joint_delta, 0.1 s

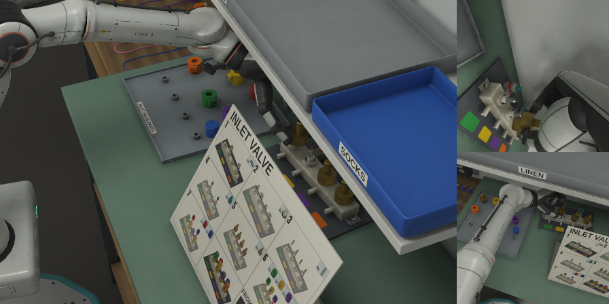R joints -14 24 88 -83 53 15, 780 -18 113, 13 -76 -64, 99 16 0, 18, tips 21 39 176, 22 92 178, 10 64 89, -14 61 79, -31 60 72. Torso joints 320. Base. Camera 407 -1131 1130, 14 72 -68, 98 -22 -3

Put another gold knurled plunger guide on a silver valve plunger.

R527506493514432499485t501515496i502486497m500499500r500500500l501500501 B500500500
